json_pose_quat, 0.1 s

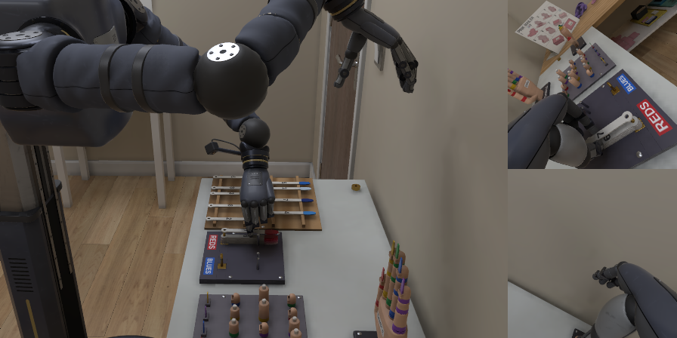R 608 -50 425, 0 0 -100, 100 0 0, 96, tips 15 -12 123, 21 106 124, 4 106 125, -13 107 122, -28 104 102. L 384 37 46, 4 -8 -100, -6 99 -9, 1, tips 15 -35 124, 16 -59 126, 7 -43 72, -10 -41 64, -22 -39 58. Camera 449 -951 699, -5 89 -45, 100 6 0
{"right": {"position": [0.608, -0.050, 0.425], "rotation": [0.000, -0.707, -0.707, 0.000], "gripper": 0.096, "thumb": [0.015, -0.012, 0.123], "index": [0.021, 0.106, 0.124], "middle": [0.004, 0.106, 0.125], "ring": [-0.013, 0.107, 0.122], "little": [-0.028, 0.104, 0.102]}, "left": {"position": [0.384, 0.037, 0.046], "rotation": [0.020, -0.031, 0.998, -0.043], "gripper": 0.001, "thumb": [0.015, -0.035, 0.124], "index": [0.016, -0.059, 0.126], "middle": [0.007, -0.043, 0.072], "ring": [-0.010, -0.041, 0.064], "little": [-0.022, -0.039, 0.058]}}

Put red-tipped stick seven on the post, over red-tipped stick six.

{"right": {"rotation": [0.000, -0.708, -0.707, 0.000]}, "left": {"position": [0.384, 0.039, 0.046], "gripper": 0.000, "thumb": [0.015, -0.037, 0.124], "index": [0.016, -0.058, 0.125], "ring": [-0.010, -0.040, 0.064], "little": [-0.021, -0.039, 0.058]}}
